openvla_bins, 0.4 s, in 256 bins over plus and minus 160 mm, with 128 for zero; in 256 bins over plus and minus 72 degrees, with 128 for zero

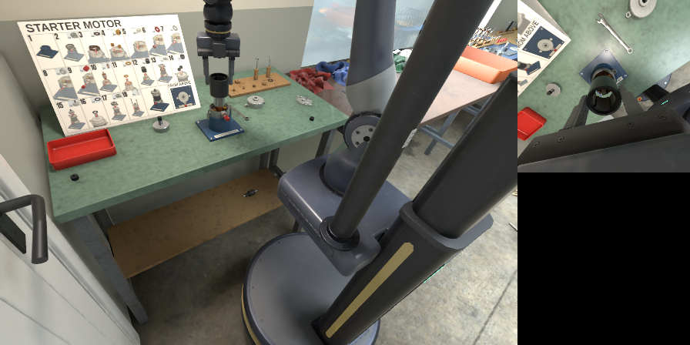R -116 -270 760, -9 73 68, 98 -5 18, 56. Base. Camera 1353, 9 -72 -69

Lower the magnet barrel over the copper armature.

127 131 131 129 128 128 115 128 128 128
